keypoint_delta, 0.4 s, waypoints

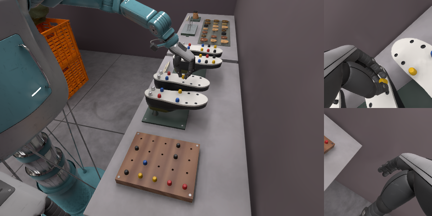R -200 346 96, 0 100 0, 94 0 -34, 96, tips 15 -12 123, 21 106 124, 4 106 125. L 86 429 668, 0 100 0, -97 0 24, 7, tips 15 -35 125, 24 -58 125, 6 -57 126. Base. Camera 586, -1 68 73, 100 1 0

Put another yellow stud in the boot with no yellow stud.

R500500500 L504515519506501497492501504t501492497i499503499m500504498 B500500500
